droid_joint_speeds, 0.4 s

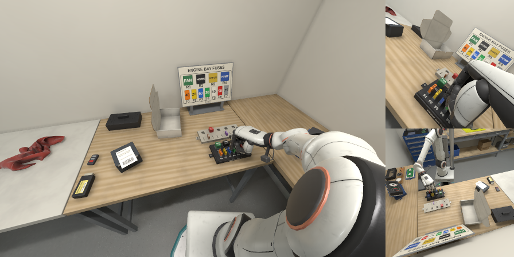R joints 36 -10 137 44 71 -128, 453 -40 86, 15 24 -96, 79 56 26, 0, tips 30 63 114, 25 67 177, 9 62 106, -15 57 94, -31 55 85. Torso joints 430. Base. Camera 23 159 641, 72 2 -69, 3 -100 0

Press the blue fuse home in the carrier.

[0.01, 0.06, 0.05, 0.07, -0.05, -0.10, 1.00, 0.000, 0.000, 0.000, 0.000, 0.000, 0.000, 0.000, 0.000, 0.000, 0.000, 0.000, 0.000, 0.000, 0.000, 0.000, -0.001, 0.000, 0.000, 0.000]
